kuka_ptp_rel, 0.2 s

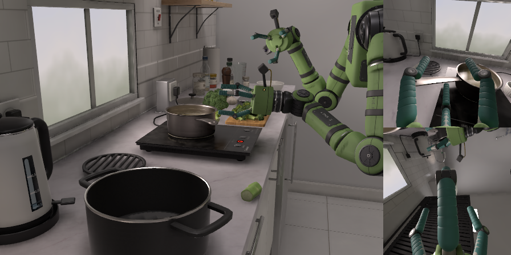R joints 14 19 9 137 -85 79 -47, 379 -67 334, 24 97 -7, -92 20 -35, 102. L joints -6 23 -37 132 -64 -58 -81, 479 164 195, 98 17 5, 11 -83 54, 79. Torso joints 842. Camera 229 1280 422, 28 -92 -27, -96 -29 0

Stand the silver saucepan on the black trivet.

L: PTP_REL {A1 1.18, A2 -8.07, A3 -1.31, A4 -6.89, A5 -7.35, A6 -3.88, A7 4.82}
